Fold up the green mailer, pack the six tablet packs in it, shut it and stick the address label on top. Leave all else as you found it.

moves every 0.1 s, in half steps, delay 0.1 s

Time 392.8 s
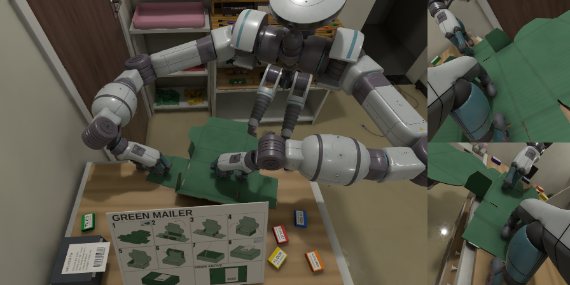C553 R450701370509600497597491477028t525525633i525591635m508555593e423669481 L519701366500600500598501480022t524472631i526413632m508446591e658643345

hold
hold
hold
R509518495t500501501
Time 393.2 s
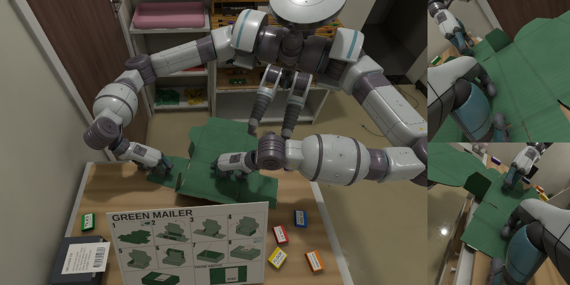C553 R451701370509600497597491477028t525525633i525591635m508555593e423669481 L519701366500600500598501480022t524472631i526413632m508446591e658643345

R515516493
R516508494
R516496494
R518482493501500494500t500503500
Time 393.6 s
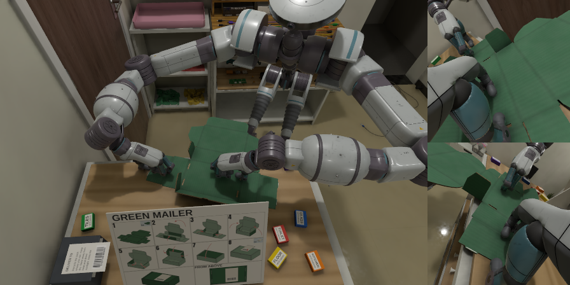C553 R452700370509600497597491477031t525522635i525591635m508555593e423669481 L519701366500600500598500480022t524472631i526414632m508446591e658643345

R519470492499500493500t500505498
R525458492498498491500
R534456490498498488500t499509495e501492489
R540456488497500487500t500510495e501492489
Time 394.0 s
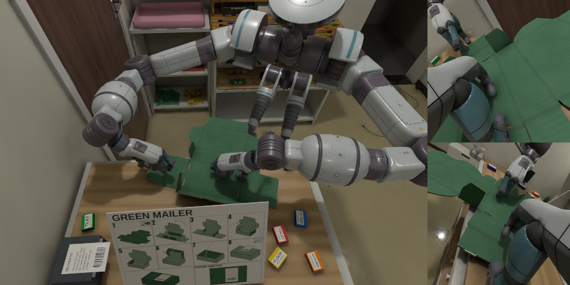C553 R455692369514599496596486477031t524522635i525591635m508555593e423668480 L520701366500600500598500480023t524473631i526414632m508446591e658643345

R542462488497500484500t500508496e502498490
R535460489496500483500t500499500e502502493
R537462488496500480500t500497501e502504490
R541464487496500480500
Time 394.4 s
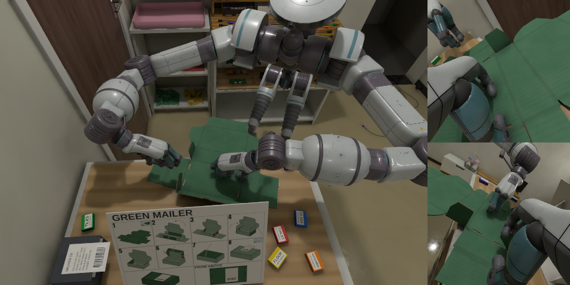C553 R464684367524597494594475478025t524527633i525591635m508555593e424668478 L520701366500600500598500480023t524473631i526413632m508446591e658643345

R537466488496500480500t500498501
R512466495
R481464502499500493500
R464460506
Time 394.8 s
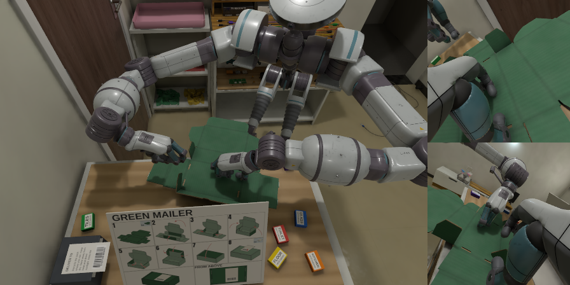C553 R467676366533594492592466478027t524526633i525591635m508555593e424668477 L520701366500600500598500480023t524473631i526413632m508446591e658643345

R468464505 L502516496501500502500
R503480500502498506500 L508484491503502510500
R542498497503498510500e501488489 L514446486506504523500e554506512
R569508495505496512500e503490485 L519412479507506531500e568504517
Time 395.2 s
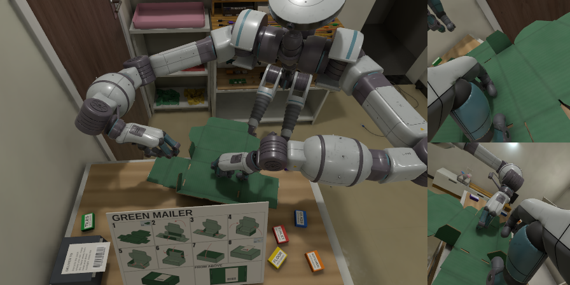C553 R467672367531595493593469479027t524525633i525591635m508555593e423665476 L520697365493600502597507479026t524474633i525410635m508446591e663644346

R572506500505496512500 L522402477508506532500i500499500m500500502e565510519
R570506500505496512500 L520416458508508532500e559526519
R567510497505496512500 L516434435511508532500e551540518
R569510495505496512500 L516460412511508532500e540556517
